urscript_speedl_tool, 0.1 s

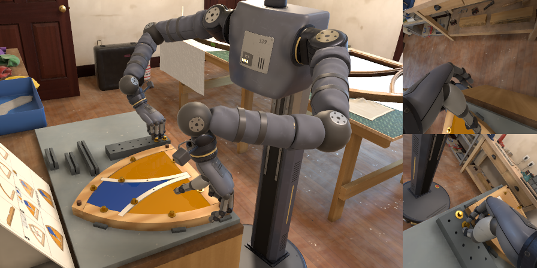R -147 698 1258, 3 100 -2, 85 -3 -52, 4, tips 15 32 124, 16 59 126, 6 43 74, -10 40 66, -21 39 60. L 23 561 674, -32 94 10, -90 -34 29, 84, tips 3 26 115, 21 -73 126, 2 -74 126, -10 -40 67, -22 -39 60. Base. Camera 761, 2 47 88, 100 -3 0

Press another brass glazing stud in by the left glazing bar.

speedl(in_tool([-0.001, -0.002, -0.024, 0.00, 0.00, 0.00]), a=5) # right
rq_move(253) # right
set_thumb([0.000, -0.024, -0.008]) # right
set_index([0.000, -0.044, -0.009]) # right
set_middle([0.000, 0.000, 0.000]) # right
set_ring([0.000, 0.000, 0.000]) # right
set_little([0.000, 0.000, 0.000]) # right
speedl(in_tool([0.000, 0.000, 0.000, 0.00, 0.00, 0.00]), a=5) # left
rq_move(33) # left
set_thumb([0.000, 0.000, 0.000]) # left
set_index([0.000, 0.000, 0.000]) # left
set_middle([0.000, 0.000, 0.000]) # left
set_ring([0.000, 0.000, 0.000]) # left
set_little([0.000, 0.000, 0.000]) # left
set_base([0.000, 0.000, 0.00])
